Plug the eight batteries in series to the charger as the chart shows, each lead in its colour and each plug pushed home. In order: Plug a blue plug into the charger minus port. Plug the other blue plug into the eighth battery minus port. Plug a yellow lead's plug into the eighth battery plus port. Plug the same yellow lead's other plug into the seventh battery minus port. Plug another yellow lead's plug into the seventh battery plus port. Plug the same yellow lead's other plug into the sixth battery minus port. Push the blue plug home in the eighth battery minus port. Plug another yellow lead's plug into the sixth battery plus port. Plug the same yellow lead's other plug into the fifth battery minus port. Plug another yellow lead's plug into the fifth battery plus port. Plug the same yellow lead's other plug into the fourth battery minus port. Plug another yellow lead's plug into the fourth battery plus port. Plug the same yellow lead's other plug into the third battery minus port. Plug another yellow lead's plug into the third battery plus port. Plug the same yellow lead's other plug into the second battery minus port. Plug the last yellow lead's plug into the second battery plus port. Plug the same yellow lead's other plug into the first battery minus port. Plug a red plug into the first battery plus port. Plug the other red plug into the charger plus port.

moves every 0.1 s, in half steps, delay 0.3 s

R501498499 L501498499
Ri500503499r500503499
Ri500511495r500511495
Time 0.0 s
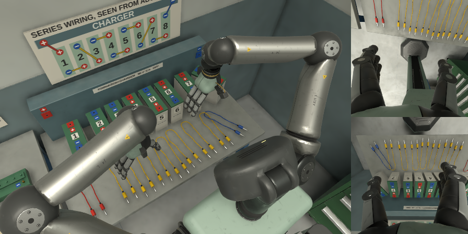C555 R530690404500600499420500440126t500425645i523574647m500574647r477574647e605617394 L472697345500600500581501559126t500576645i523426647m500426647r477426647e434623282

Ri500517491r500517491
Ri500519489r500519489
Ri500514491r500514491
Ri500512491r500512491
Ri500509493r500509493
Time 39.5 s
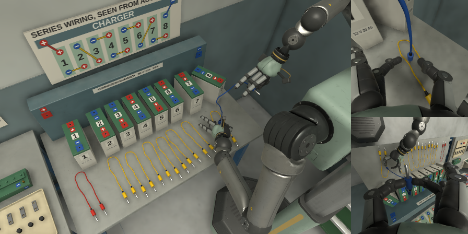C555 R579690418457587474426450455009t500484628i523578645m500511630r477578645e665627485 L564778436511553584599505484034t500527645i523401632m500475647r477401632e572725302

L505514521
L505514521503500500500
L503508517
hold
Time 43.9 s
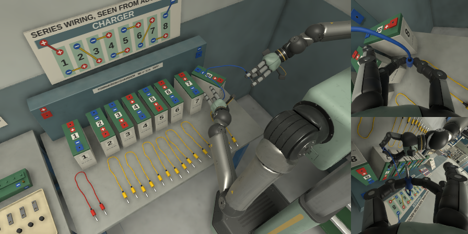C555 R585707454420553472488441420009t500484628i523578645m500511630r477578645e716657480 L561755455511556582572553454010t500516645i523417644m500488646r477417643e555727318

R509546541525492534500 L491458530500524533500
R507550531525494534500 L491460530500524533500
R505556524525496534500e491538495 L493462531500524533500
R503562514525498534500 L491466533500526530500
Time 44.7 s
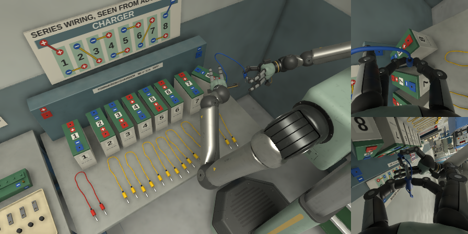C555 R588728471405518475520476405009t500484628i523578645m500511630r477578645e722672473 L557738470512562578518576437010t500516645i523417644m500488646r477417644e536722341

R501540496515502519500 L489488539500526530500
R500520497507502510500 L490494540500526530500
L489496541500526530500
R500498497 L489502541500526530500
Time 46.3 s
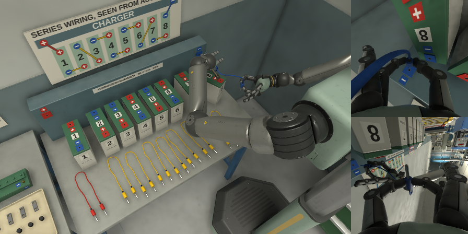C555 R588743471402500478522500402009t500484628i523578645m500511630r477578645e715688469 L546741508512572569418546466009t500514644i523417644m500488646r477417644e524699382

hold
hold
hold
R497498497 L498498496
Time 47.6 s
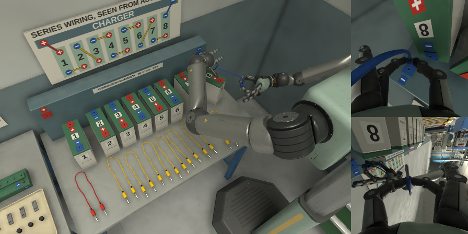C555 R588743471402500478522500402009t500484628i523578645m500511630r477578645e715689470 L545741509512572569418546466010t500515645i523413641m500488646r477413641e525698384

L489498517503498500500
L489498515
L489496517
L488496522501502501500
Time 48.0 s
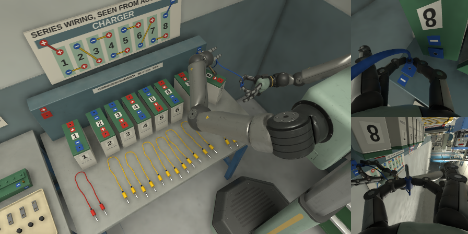C555 R588743471402500478522500402009t500484628i523578645m500511630r477578645e715689470 L543742515510570571418546466010t500515645i523413641m500488646r477413641e526697387

L487494523
L487494520501502501500t500489495m500517492
L491494513t500487494m500520490
Lt500485493m500524488
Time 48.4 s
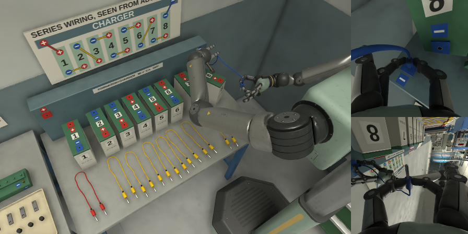C555 R588743471402500478522500402009t500484628i523578645m500511630r477578645e715689470 L541741520510570571417545466010t500515645i523413641m500488646r477413641e528694391

Lt500483492m500527486
Lt500482491m500530483
Lt500480490m500533481
L493494507
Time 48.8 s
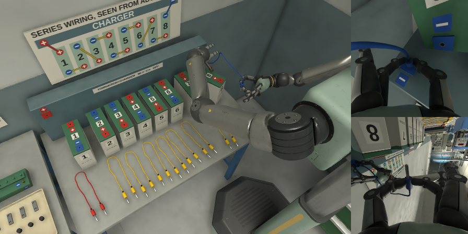C555 R588743470402500478522500402009t500484628i523578645m500511630r477578645e715689469 L540741521510570571417545467009t500514644i523413641m500487646r477413641e529692394

L490492510
L485492513
L485490516
L486490515
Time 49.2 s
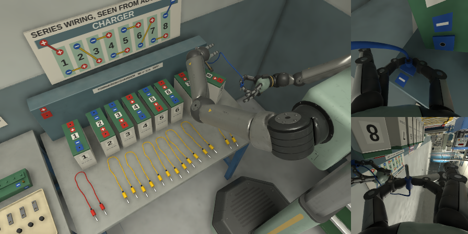C555 R588743471402500478522500402009t500484628i523578645m500511630r477578645e715689469 L540742522510570570417545467008t500513643i523413641m500487646r477413641e529692394

L489490509
hold
hold
L489488509
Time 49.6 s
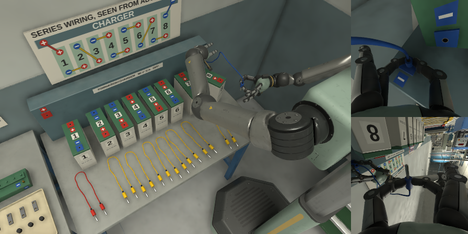C555 R588743471402500478522500402009t500484628i523578645m500511630r477578645e715689469 L538742523510570570417545467008t500513643i523413641m500487646r477413641e530691396

L486488512
hold
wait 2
L493492505t500490496m500518492
L497496500t500501500i500499500m500501500r500499500
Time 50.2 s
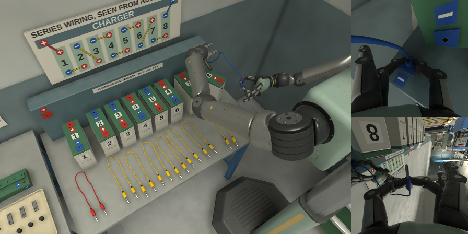C555 R588743470402500478522500402009t500484628i523578645m500511630r477578645e715689470 L538742524510571570417545467008t500513643i523413641m500487646r477413641e530690397

L497498500m500499500
L497494497t500501500
L495482485t500501500
L495468470i500501501r500501501
L497464459500496497500t500503500i500500501m500499499r500500501
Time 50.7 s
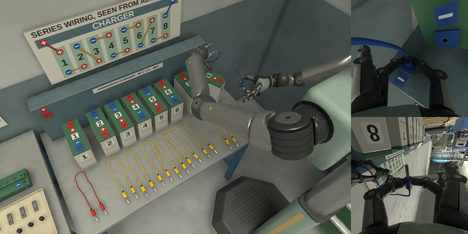C555 R588743471402500478522500402009t500484628i523578645m500511630r477578645e714689470 L538742524510570571417545467011t500514643i523413641m500485647r477413641e530691396

L503468456500492492500t500506501i500494496m500494500r500494496
L511476461499482483500i500490492m500494500r500490492
L517480464498472476500t500505501
L524482462497464470500i500494496r500494496
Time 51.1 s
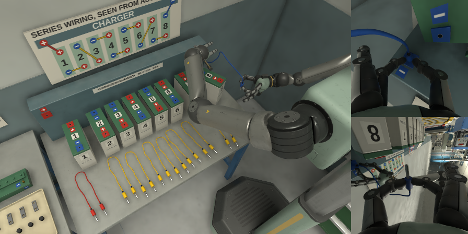C555 R588743471402500478522500402009t500484628i523578645m500511630r477578645e715689470 L538737519509570571418546466013t500515643i523412641m500485646r477412641e526693391

L524482459497462470500i500495496r500495496
L525482458499462469500i500490492r500490492
L525480458499462469500i500494495r500494495
L527482457500462467500t500501500i500494495r500495495
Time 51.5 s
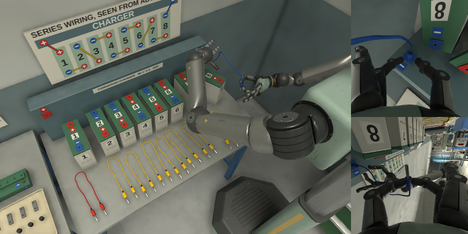C555 R588743471402500478522500402009t500484628i523578645m500511630r477578645e715689470 L541732511507569572435558451024t500521644i523407637m500480646r477407637e526699385

L528482458500462467500
L527484459500462467500r500498498
L525486458500462467500
L527488457500462467500
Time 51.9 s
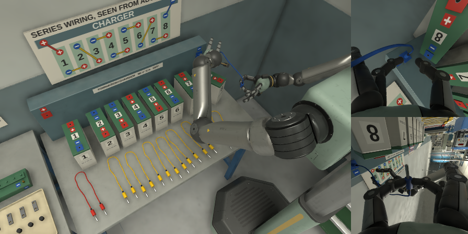C555 R588743471402500478522500402009t500484628i523578645m500511630r477578645e715689470 L546728502502568573467569436025t500522644i523399631m500479646r477399631e530707379

L527490457503462467500
L527492459503462467500
L525494458503462467500
L527496457504462469500
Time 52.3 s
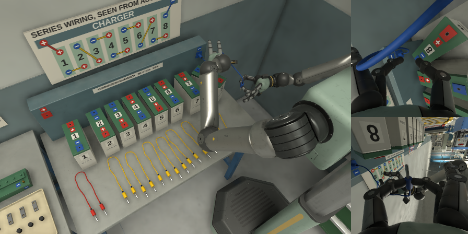C555 R588743471402500478522500402009t500484628i523578645m500511630r477578645e715689470 L552725493498568573504573432025t500522645i523397629m500479646r477397629e538715374

L527498457504464469500
L527500457504464469500e535522462
L525502458506462467500
L525504458507462469500
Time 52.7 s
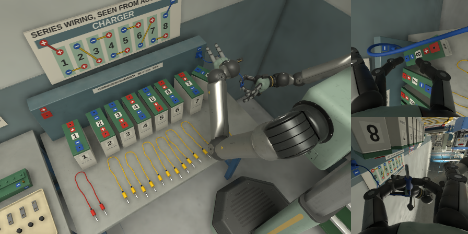C555 R588743471402500478522500402009t500484628i523578645m500511630r477578645e715689470 L558724485494567574541570441026t500522645i523397629m500479646r477397629e550723369

R496500496 L525504458507462469500
R484498488 L525506458509464467500
R472498480 L527508459509464467500
R465498476 L527508459510464468500
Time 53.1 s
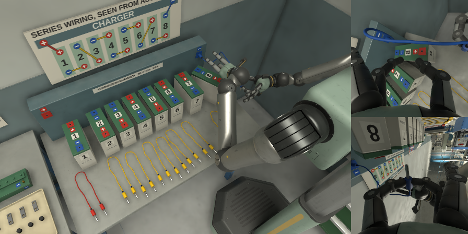C555 R588743471402500478522500402009t500484628i523578645m500511630r477578645e714689469 L564725476489566574571558459026t500522645i523397629m500479646r477397629e554728358

R462498476 L528508461511464467500
R462498476 L528510461511466467500
R465498476 L531512461511468467500
R469498477 L531514461510470468500
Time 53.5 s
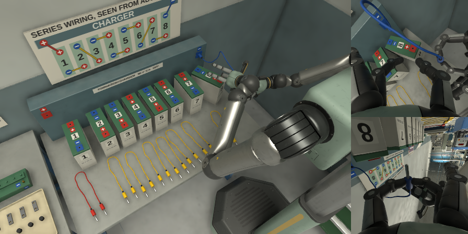C555 R583743468402500478522500402009t500484628i523578645m500511630r477578645e711690470 L570727467484565574591539485026t500522645i523397629m500479646r477397629e537722351

R471498481 L531512463509472470500e452418564
R481498488 L529510469506476476500t500501501e477440558
L520508475505484483500e492456541
L515506484502492491500e498480523
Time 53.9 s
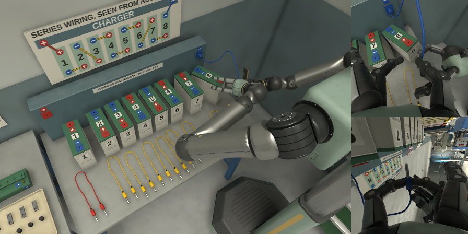C555 R575743463402500478522500402009t500484628i523578645m500511630r477578645e706693470 L574729459480563575598516512025t500522644i523397629m500479646r477397629e513699361

Le503502503
L503502494e502512491
R500498497 Le502512491
Le503510494
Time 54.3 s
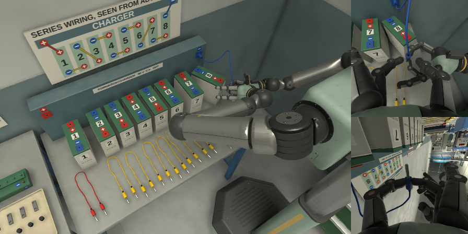C555 R573743462402500478522500402009t500484629i523578645m500511630r477578645e705694470 L578731454478562575597503526026t500523645i523397629m500479646r477397629e509686372

Le503504497
hold
hold
hold
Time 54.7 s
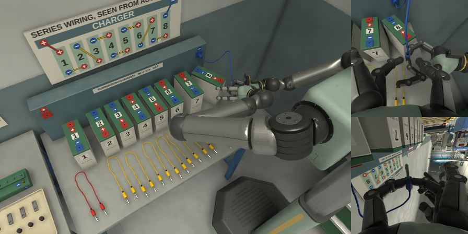C555 R573743461402500478522500402009t500484629i523578645m500511630r477578645e705694470 L578731454478563575597503526026t500523645i523397629m500479646r477397629e509687372

hold
hold
L501508501504500501500e494466527
L503518503506502503500e496420572
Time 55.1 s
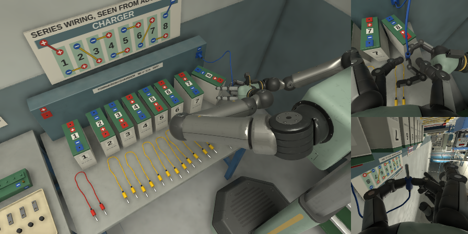C555 R573743462402500478522500402009t500484629i523578645m500511630r477578645e705694470 L578731454478563575597503526026t500523645i523397629m500479646r477397629e509687372

L503520506507502504500e512400599
L500522503509500505500e535404601
L492518500507498507500e539426582
L491508498e521474536
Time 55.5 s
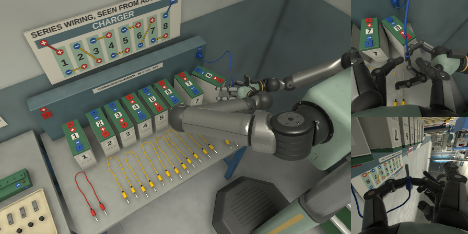C555 R573743461402500478522500402009t500484629i523578645m500511630r477578645e705694470 L578733454478561576597503525026t500523645i523397629m500479646r477397629e509678380

hold
hold
hold
hold
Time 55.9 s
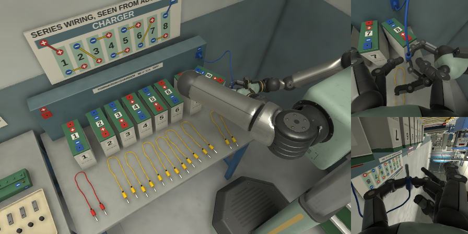C555 R573743462402500478522500402009t500484629i523578645m500511630r477578645e705694470 L576736456475556579596506526026t500523645i523397629m500479646r477397629e516661397

hold
L503502497
hold
hold
